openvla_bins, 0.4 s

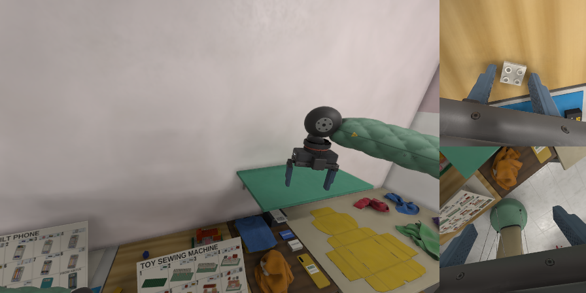R 291 126 490, 0 94 35, 99 6 -16, 110. L -461 708 543, 0 94 35, -22 34 -91, 47. Base. Camera 872, 0 -94 -35

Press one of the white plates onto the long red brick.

128 128 128 128 128 128 255 128 130 128 129 128 128 110 128 128 128
